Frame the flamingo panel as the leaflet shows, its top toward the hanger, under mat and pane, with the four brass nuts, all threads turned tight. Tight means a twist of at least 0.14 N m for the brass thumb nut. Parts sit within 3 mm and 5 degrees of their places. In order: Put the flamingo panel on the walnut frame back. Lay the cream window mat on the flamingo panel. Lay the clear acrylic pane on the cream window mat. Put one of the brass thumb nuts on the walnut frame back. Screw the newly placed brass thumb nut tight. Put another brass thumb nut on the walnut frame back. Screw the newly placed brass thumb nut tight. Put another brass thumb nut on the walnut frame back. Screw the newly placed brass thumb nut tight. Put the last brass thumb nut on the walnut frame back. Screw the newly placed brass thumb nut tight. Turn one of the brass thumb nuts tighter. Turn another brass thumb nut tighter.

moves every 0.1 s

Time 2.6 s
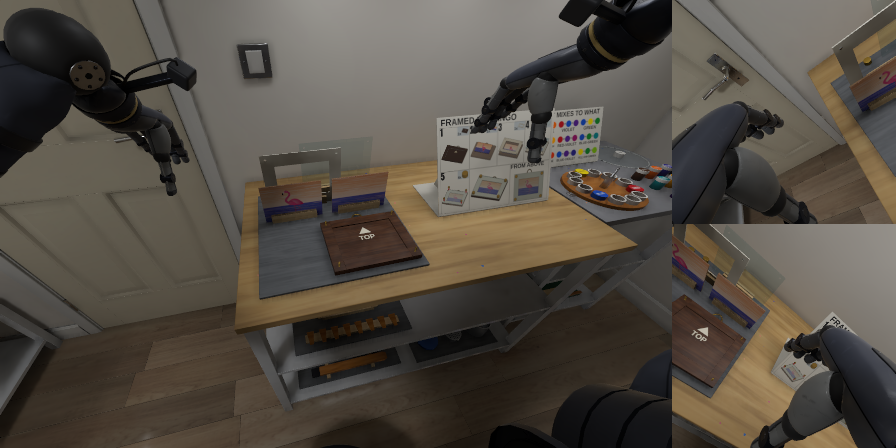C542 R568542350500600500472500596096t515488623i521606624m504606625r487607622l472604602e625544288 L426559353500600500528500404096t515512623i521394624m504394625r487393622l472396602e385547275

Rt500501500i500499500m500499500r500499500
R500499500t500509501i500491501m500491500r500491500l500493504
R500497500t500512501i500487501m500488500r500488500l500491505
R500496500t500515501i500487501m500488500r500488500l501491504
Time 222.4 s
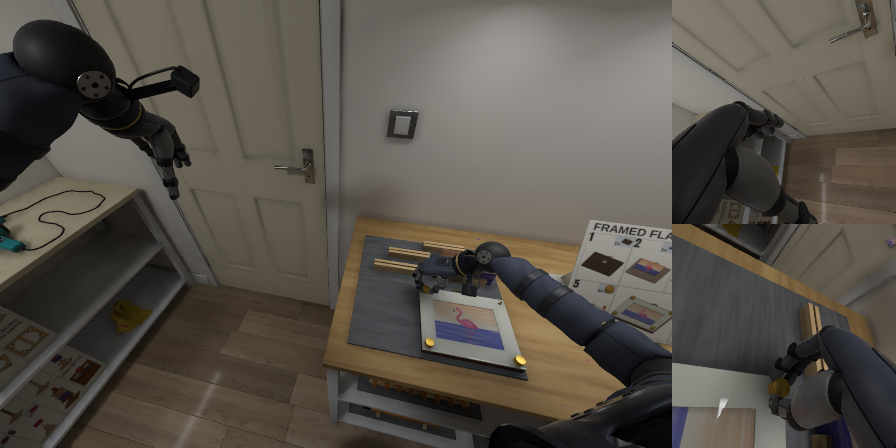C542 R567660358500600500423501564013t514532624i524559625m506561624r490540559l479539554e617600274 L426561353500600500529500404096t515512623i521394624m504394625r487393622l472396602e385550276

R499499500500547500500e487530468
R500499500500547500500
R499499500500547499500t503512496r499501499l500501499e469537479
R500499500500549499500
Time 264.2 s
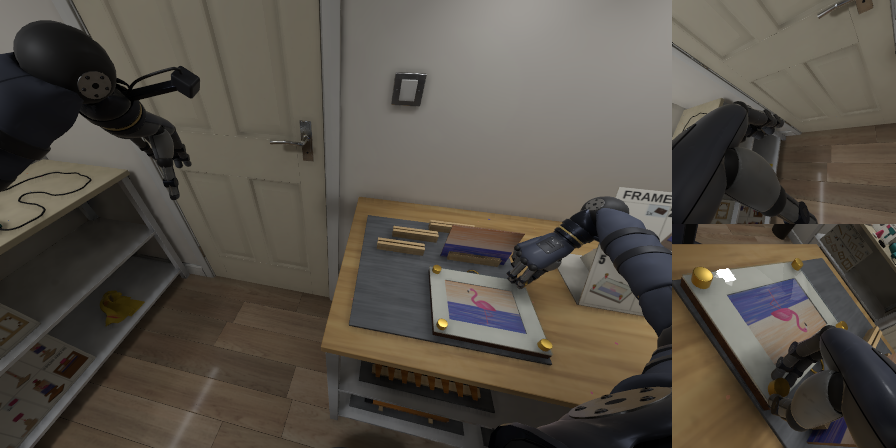C542 R620635346500600500403500477013t514532624i523560625m505560624r490543556l478542551e622586282 L426561353500600500529500404096t515512623i521394624m504394625r487393622l472396602e385549276

hold
hold
R500499499500506499500t501515495i499493498m500494498
R500499499500513499500e508495487
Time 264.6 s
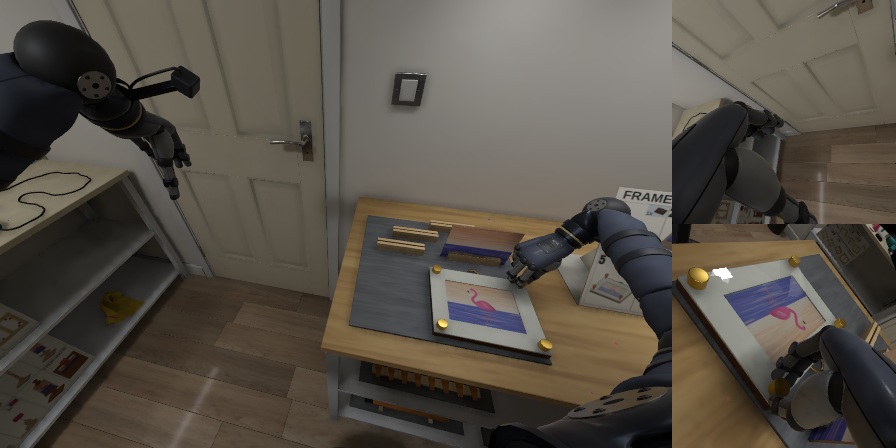C542 R620635346500600500401500483013t514532624i523560625m505561625r490543556l478542551e622586281 L426561353500600500529500404096t515512623i521394624m504394625r487393622l472396602e385549276

R499500500500523500500t501513496i499494499
R499500500500534500500t502513496
R499500500500544500500
R499500500500552500500m501495498e497529454
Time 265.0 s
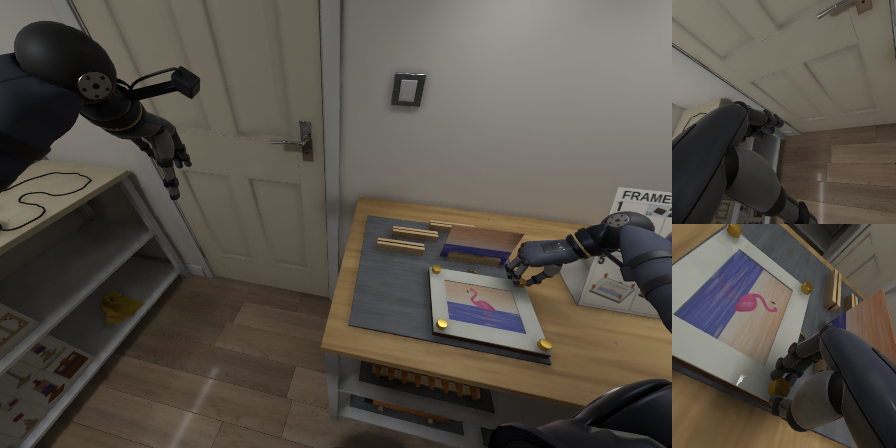C542 R620635347500600499407501537013t513532624i523559625m505560625r490543556l478542551e625589268 L426561354500600500529500404096t515512623i521394624m504394625r487393622l472396602e385549276

R500500500500555500500t503513496i499495498
R500499499501556500500
R500500499501555500500
R500500500500554500500
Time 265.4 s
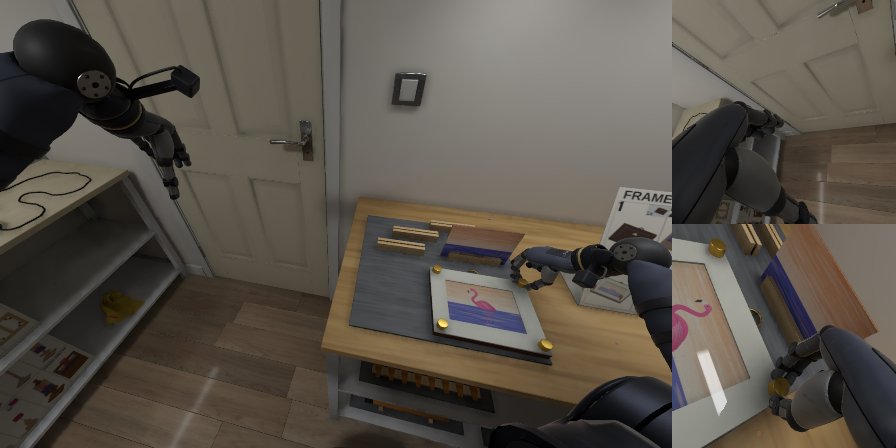C542 R620635346500600500464500593013t514532624i524560625m506561625r490543556l478542551e621601250 L426561353500600500529500404096t515512623i521394624m504394625r487393622l472396602e385549276

R500500500500553500500e485519484
R499500500500553500500
R499500500500555500500
R500500501499556500500
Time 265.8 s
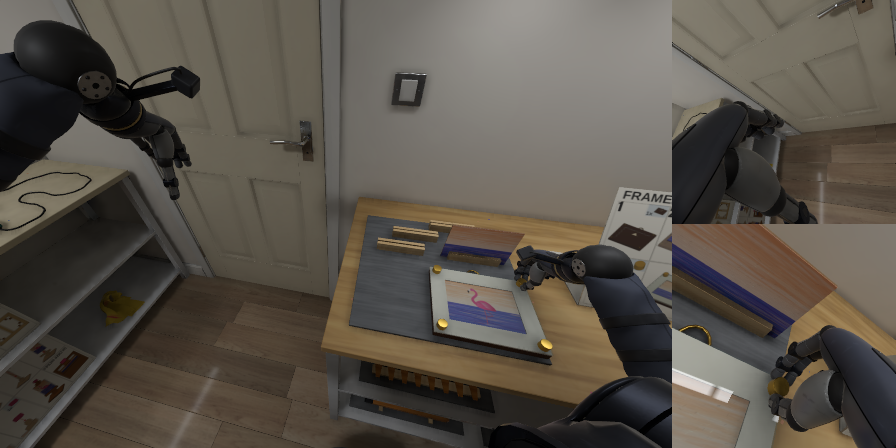C542 R620635346499600500543500590013t514532624i524560625m507561625r490543556l478542551e614609246 L426561353500600500529500404096t515512623i521394624m504394625r487393622l472396602e385549276

R500499501499556500500
R500499500500556499500
R501499500499556499500
R501499500499555500500
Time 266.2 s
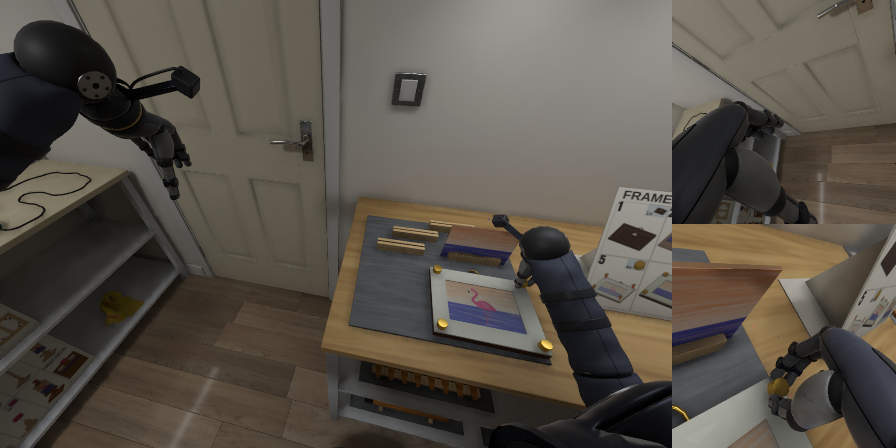C542 R620635346500600501596500529013t514532624i524560625m507561625r490543556l478542551e606617261 L426561353500600500529500404096t515512623i521394624m504394625r487393622l472396602e385549276

R500499500499538500500
R499499500499515500500
R500499500499503500500
Rt503512496m499493497
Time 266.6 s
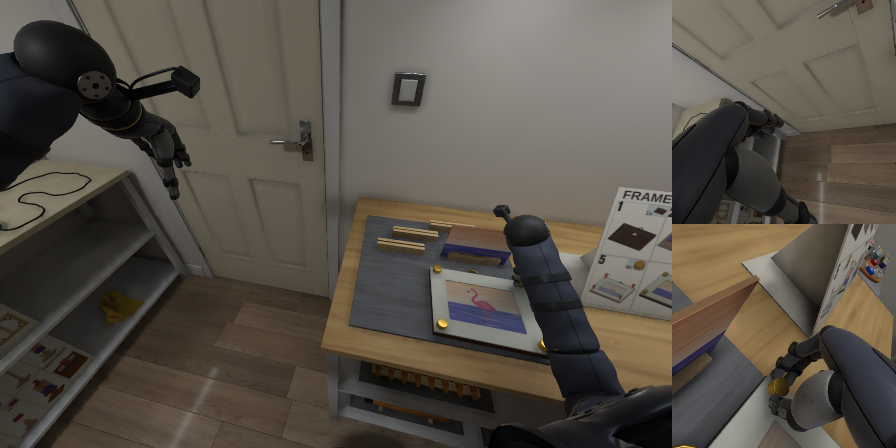C542 R620635346500600501600500506013t514532624i524560625m506561625r490543556l478542551e601619271 L426561353500600500529500404096t515512623i521394624m504394625r487393622l472396602e385549276

Rt503510497i499495498m499494498
R500499500500498500500t501504499i500498499m500498499
R500499500500496500500t499500500i500501500m501501500
R500499500500488500500t499498500i500502500m501503500
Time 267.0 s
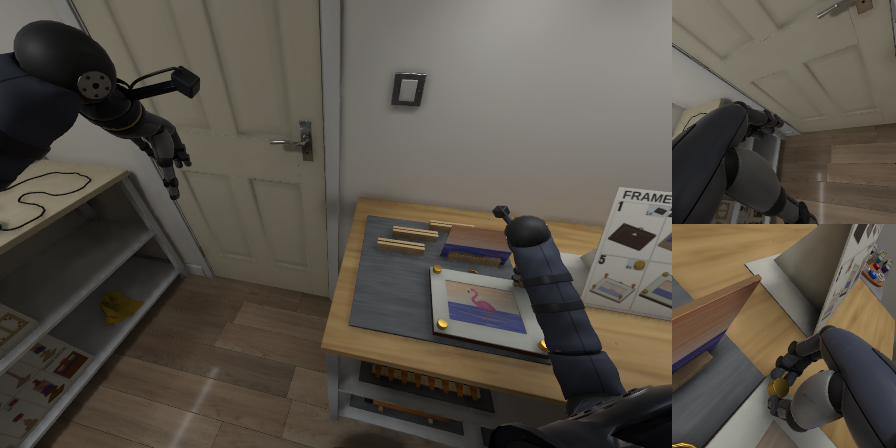C542 R620635346500600500599500511016t514531624i524561625m506562625r490543556l478542551e601618270 L426561353500600500529500404096t515512623i521394624m504394625r487393622l472396602e385549276

R500499500500478501500t500497500i500503500m500504500
R500499500500465501500t500497500i500504500m500504500
R500500499500455500500t500494500i500507500m500506500r500499504l501498502e521489461
R500500499500451500500t501496500l500499503
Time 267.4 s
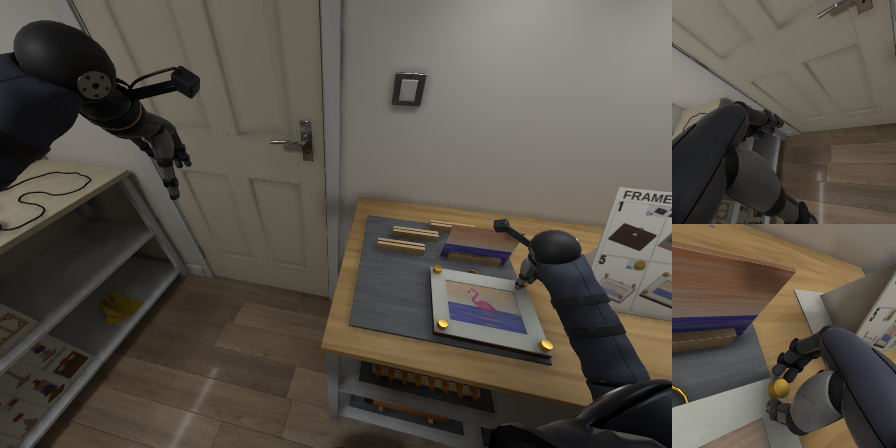C542 R620635346500600500579500562027t514526624i524567625m506568625r490542558l478541552e608616258 L426561353500600500529500404096t515512623i521394624m504394625r487393622l472396602e385549276

R500500499500450500500r500497504l501498506
R500500500501449500500r500499505l500499504
R500500500501449501500r500499505
R501499500500450501500r500500504l500500502
